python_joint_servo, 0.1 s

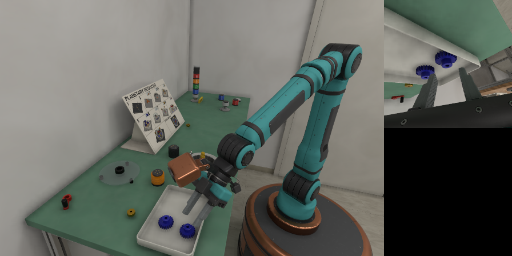R joints -57 -2 121 -2 21 2, 426 566 60, 36 54 -76, -84 55 0, 40. Camera 282 969 537, 32 -85 -42, -93 -37 4
arm.servo_j([-1.001, -0.036, 2.108, -0.027, 0.363, 0.031])
arm.gripper.move(0.040)

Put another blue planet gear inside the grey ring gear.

arm.servo_j([-1.002, -0.019, 2.105, -0.028, 0.349, 0.034])
